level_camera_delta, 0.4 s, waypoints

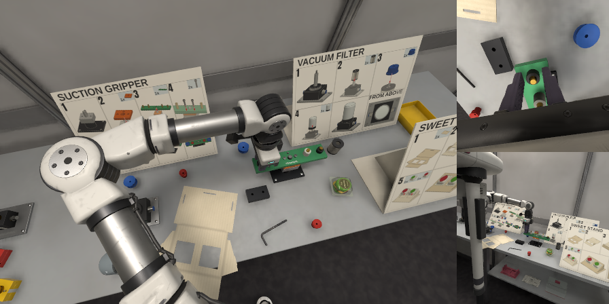R 77 558 278, 0 100 -1, -21 1 98, 29. Base. Camera 655, -3 87 49, 100 4 0

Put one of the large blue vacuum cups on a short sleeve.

R499478501500500500500 B500500500
